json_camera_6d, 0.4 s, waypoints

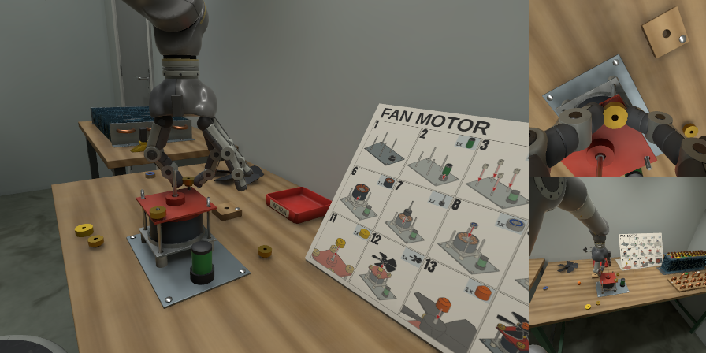R -140 0 564, -1 94 34, 100 -2 8, 16, tips 0 -24 175, 30 108 171, 0 16 177, -30 95 176. Camera 1111, 5 -94 -33
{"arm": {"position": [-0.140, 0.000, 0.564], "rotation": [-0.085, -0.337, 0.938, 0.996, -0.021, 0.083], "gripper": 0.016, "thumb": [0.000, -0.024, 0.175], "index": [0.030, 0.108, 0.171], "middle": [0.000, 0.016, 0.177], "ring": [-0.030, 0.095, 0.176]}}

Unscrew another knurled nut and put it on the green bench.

{"arm": {"position": [-0.126, -0.012, 0.559], "rotation": [-0.081, -0.337, 0.938, 0.997, -0.020, 0.079], "gripper": 0.001, "thumb": [0.000, 0.005, 0.162], "index": [0.030, 0.108, 0.170], "middle": [0.000, -0.025, 0.153], "ring": [-0.030, 0.095, 0.176]}}
